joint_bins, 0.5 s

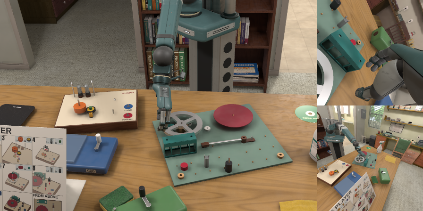R joints -43 62 59 19 -25, 616 520 120, 24 -12 -96, 46 89 0, 53, tips 15 13 125, 24 81 125, 6 81 125. Torso joints 624. Base. Camera 1189 1406 924, -45 -69 -57, -81 58 -6

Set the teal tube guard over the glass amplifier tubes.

110 152 84 144 111 140 128 128 128 128 128 128 128 128 128 128 128 128 128
